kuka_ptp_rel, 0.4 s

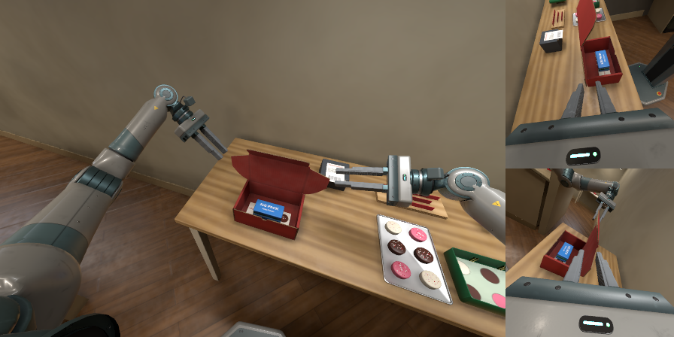R joints 34 60 -35 114 -62 47 -78, 566 -181 249, 24 92 -32, 91 -9 41, 30. L joints 57 37 -33 78 -81 101 -67, 658 222 214, -13 -69 -71, -98 18 0, 30. Torso joints 787. Base. Camera 137 13 666, 71 12 -70, 17 -99 0

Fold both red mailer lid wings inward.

R: PTP_REL {A1 12.95, A2 -1.10, A3 -9.60, A4 -1.37, A5 -11.30, A6 11.95, A7 26.04}
R: GRIP(30.0)
